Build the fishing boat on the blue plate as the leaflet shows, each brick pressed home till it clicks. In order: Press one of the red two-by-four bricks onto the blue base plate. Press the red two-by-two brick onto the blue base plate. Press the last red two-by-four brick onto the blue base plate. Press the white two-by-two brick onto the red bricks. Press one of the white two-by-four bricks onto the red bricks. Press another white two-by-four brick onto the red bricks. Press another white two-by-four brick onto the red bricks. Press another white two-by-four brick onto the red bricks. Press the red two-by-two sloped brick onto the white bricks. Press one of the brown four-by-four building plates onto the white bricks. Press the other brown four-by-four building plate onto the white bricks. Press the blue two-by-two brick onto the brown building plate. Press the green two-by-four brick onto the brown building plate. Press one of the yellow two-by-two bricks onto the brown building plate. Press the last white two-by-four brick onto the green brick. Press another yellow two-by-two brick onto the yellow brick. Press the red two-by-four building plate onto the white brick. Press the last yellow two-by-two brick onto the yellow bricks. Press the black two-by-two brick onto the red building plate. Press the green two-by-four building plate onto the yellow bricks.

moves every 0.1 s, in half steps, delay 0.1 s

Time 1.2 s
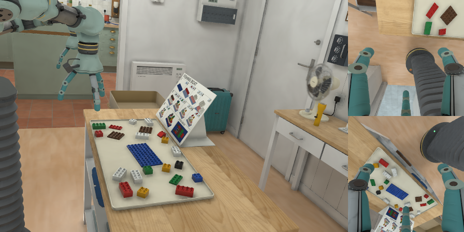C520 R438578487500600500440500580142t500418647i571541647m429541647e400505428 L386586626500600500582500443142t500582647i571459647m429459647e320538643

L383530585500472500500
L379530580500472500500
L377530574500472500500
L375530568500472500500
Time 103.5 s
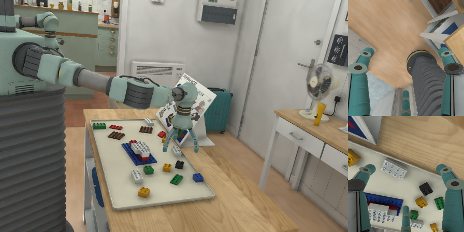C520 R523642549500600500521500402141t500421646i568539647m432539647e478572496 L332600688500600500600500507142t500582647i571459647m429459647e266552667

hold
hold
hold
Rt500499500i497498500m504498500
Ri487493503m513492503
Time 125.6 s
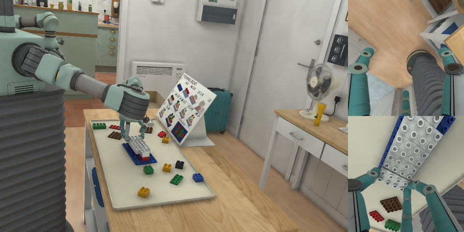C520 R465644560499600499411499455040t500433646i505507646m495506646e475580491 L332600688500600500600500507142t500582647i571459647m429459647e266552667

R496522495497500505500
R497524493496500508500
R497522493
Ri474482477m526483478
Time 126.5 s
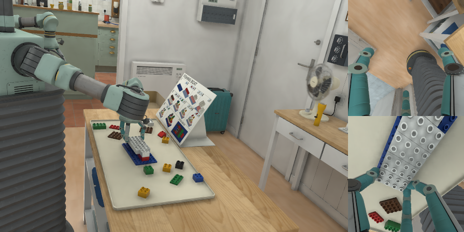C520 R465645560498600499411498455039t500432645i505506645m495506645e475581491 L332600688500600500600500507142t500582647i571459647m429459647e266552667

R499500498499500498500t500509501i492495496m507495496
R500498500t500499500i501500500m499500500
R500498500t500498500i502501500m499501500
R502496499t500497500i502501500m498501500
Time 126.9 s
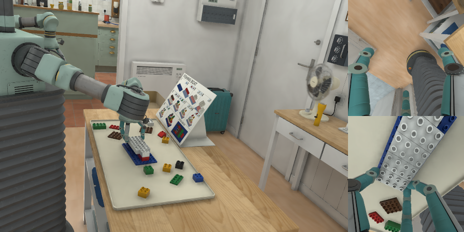C520 R465645560500600499411499455042t500431645i506507646m494507646e475580491 L332600688500600500600500507142t500582647i571459647m429459647e266552667

R502492499t500496499i503501499m497501499
R501476502500502500500t500493500i520509500m479509500
R505460506500508500500t500489501i535516499m466516501
R514452520502518499500t500493502i545523500m458522501
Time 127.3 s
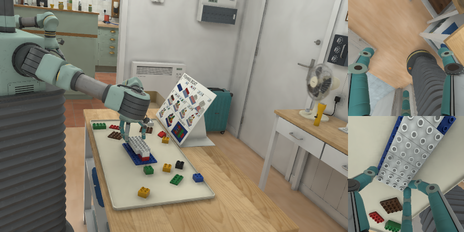C520 R466644560499600499411499455053t500426644i512510646m488510645e475580491 L332600688500600500600500507142t500582647i571459647m429459647e266552667

R522456531500528500500t500497502i540522500m461522500
R531468544500538500500t500498501i531518500m468518499
R536476551500544500500
R540484555502546499500
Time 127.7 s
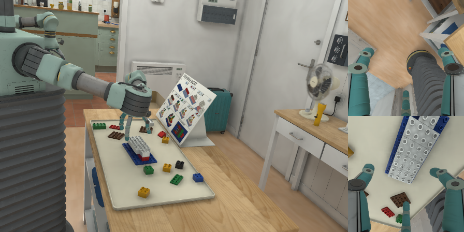C520 R470637566499600499404499470137t500418646i564537647m437537647e477578497 L332600688500600500600500507142t500582647i571459647m429459647e266552667

R541486554502548499500i502501500
R541490554500548497500
R540492552499548498500t500501500
R540494555499546498500
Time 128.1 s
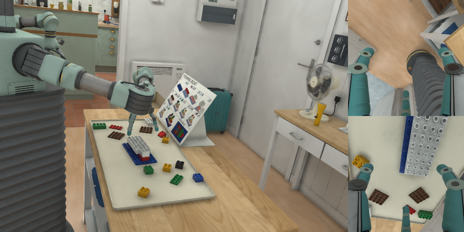C520 R477635575499600499400499498142t500417646i568540647m432540646e478580506 L332600688500600500600500507142t500582647i571459647m429459647e266552667

R540496555502546499500
R540496555502548499500
R541498554502548499500
R541500554502548499500t500501500
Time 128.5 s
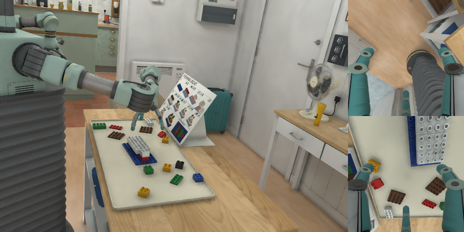C520 R484635585499600500403500525142t500418646i568540647m432540646e478581516 L332600688500600500600500507142t500582647i571459647m429459647e266552667

R539502554502548499500t500503500
R539504554502548499500t500503500
R540504555502548499500
R541508554502546499500
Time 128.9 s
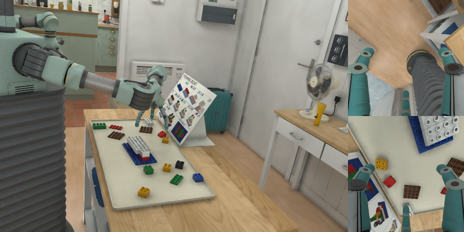C520 R491635594499600500414500551142t500421647i568540647m432540646e477582526 L332600688500600500600500507142t500582647i571459647m429459647e266552667

R541512554500546497500e487496573
R536522548499542498500e484498572
R531530542499536498500e482500564
R520536528502524499500e487506547
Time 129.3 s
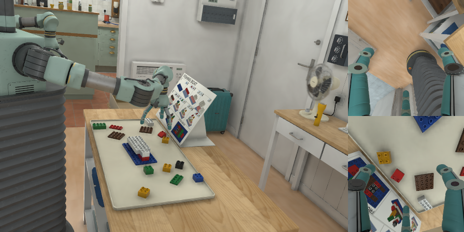C520 R497638602500600500428500569142t500421647i568540647m432540646e476582535 L332600688500600500600500507142t500582647i571459647m429459647e266552667

R511538514502514499500e489508524
R504526502e494508512
hold
hold
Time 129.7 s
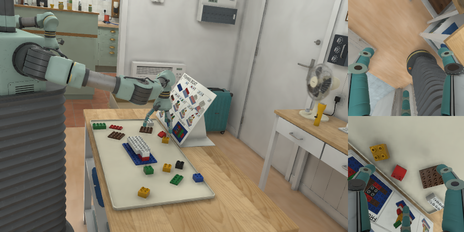C520 R500644606500600500436500577142t500421647i568540647m432540646e474583540 L332600688500600500600500507142t500582647i571459647m429459647e266552667

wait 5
R499498496
hold
hold
Rt500506501i494496501m507496501
Rt500508502i484491504m516491504
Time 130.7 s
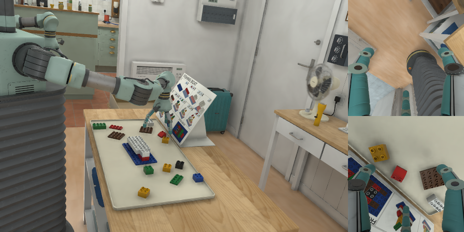C520 R500644606500600500436500577142t500421647i568540647m432540646e474583540 L332600688500600500600500507142t500582647i571459647m429459647e266552667

Rt500508502i484491504m516491504
Rt500507501i484491503m516491503
Rt500505500i484491501m516491501
Rt500505500i484491500m516491500
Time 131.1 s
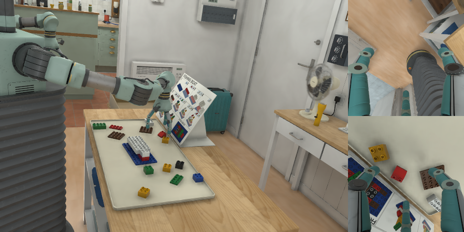C520 R500644606500600500436500577111t500430649i552531651m448530650e474583540 L332600688500600500600500507142t500582647i571459647m429459647e266552667

Rt500506500i484491499m515491499
Rt500507500i485491499m514492499
Rt500508499i487492499m512492499
Rt500508499i488493499m511493499
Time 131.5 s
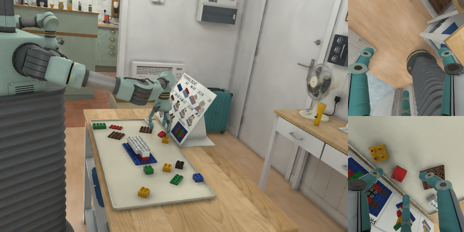C520 R500644606500600500436500577073t500439649i531518650m468519650e474583540 L332600688500600500600500507142t500582647i571459647m429459647e266552667

Rt500507498i489493498m511493498
Ri489493498m511494498
Ri489493497m511494498
Rm509495498
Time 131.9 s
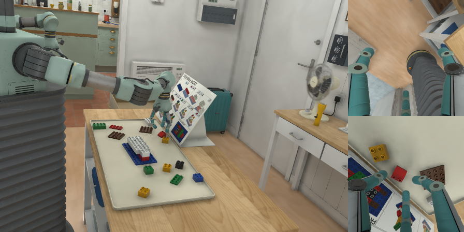C520 R500644606500600500436500577048t500447647i518510648m481511648e474583540 L332600688500600500600500507142t500582647i571459647m429459647e266552667

R500506497
R502526499
R502538499i499500500
R502538499
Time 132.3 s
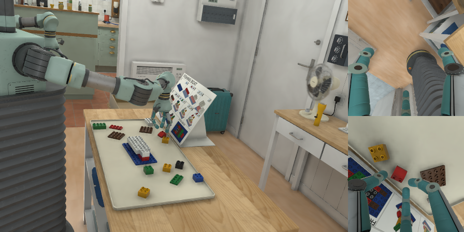C520 R500646606500600500436500577038t500447646i512507647m488507647e474584540 L332600688500600500600500507142t500582647i571459647m429459647e266552667

R500526497
hold
hold
hold
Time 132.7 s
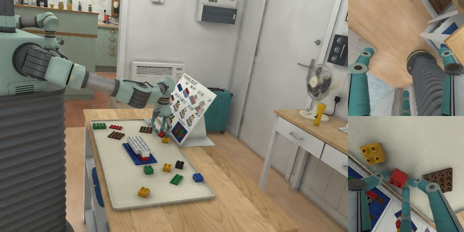C520 R500651606500600500436500577037t500447646i512507647m488507647e473587541 L332600688500600500600500507142t500582647i571459647m429459647e266552667

hold
Rt500505500i496497500m504498500
hold
Rt500505500i495497500m504498500
Rt500505500i495497500m504497500
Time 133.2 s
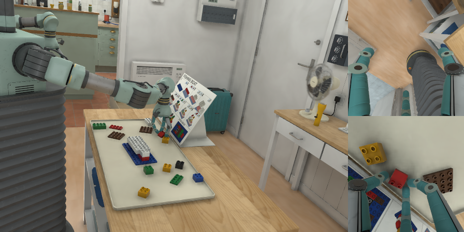C520 R500651606500600500436500577031t500451646i510505647m491506647e473587541 L332600688500600500600500507142t500582647i571459647m429459647e266552667

Rt500505500i495498500m504497500
Rt500505500m504497499
Rt500505500i497499499m504498499
Rt500501500
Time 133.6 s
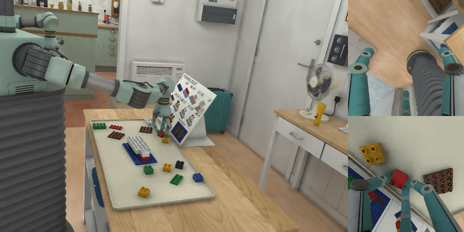C520 R500651606500600500436500577023t500456646i506503648m493503648e473587541 L332600688500600500600500507142t500582647i571459647m429459647e266552667

Rt500509498i486493491m513493492
Rt500519495i476487481m524487482
Rt500526492i469483472m531483473
hold
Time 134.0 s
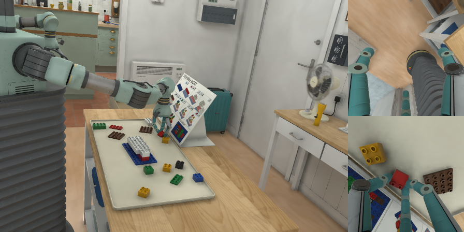C520 R500651606500600500436500577018t500459646i505501646m495501647e473587541 L332600688500600500600500507142t500582647i571459647m429459647e266552667

Rt500525492i469483473
hold
hold
R497478497
R497458493500496500500
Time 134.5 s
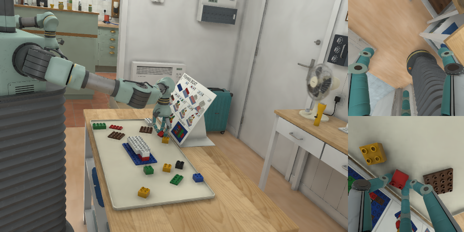C520 R500651606500600500436500577018t500460646i505501647m495501646e473587541 L332600688500600500600500507142t500582647i571459647m429459647e266552667

R494436477500488500500
R490432456500478500500
R484438436500468500500
R481452420502460499500
